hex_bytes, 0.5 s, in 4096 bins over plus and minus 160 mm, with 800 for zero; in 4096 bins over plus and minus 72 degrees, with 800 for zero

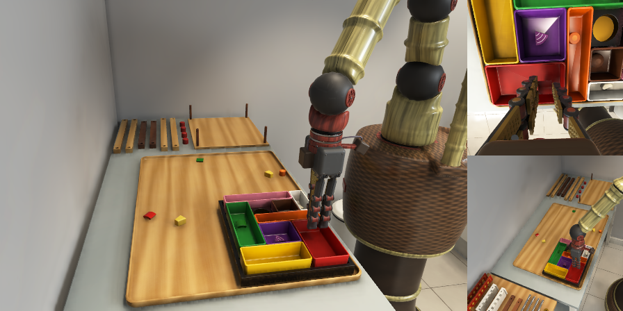R 193 436 689, 0 100 2, -18 -2 98, 23. Base. Camera 1379, 1 39 92, 100 -3 0

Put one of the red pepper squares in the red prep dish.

8027F380380680A7FFD7A800800800
